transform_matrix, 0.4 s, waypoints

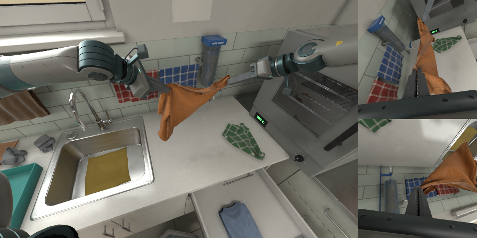R 709 -139 1313, 46 64 -62, -58 74 33, 2. L 593 129 1328, 63 -44 -64, -76 -55 -36, 3. Base. Head 8 45. Camera 140 13 1628, 70 10 -71, 14 -99 0
right matrix: -0.671 -0.580 0.463 0.709 -0.205 0.744 0.636 -0.139 -0.713 0.331 -0.618 1.313; gripper: 0.002
left matrix: 0.194 -0.756 0.625 0.593 -0.710 -0.548 -0.442 0.129 0.677 -0.358 -0.643 1.328; gripper: 0.003
base: 0.000 0.000 0.000
head: 0.139 0.784

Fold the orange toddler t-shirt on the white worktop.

right matrix: -0.669 -0.581 0.464 0.705 -0.205 0.744 0.635 -0.141 -0.715 0.330 -0.617 1.315; gripper: 0.005
left matrix: 0.192 -0.755 0.627 0.589 -0.710 -0.548 -0.442 0.128 0.677 -0.360 -0.642 1.330; gripper: 0.005
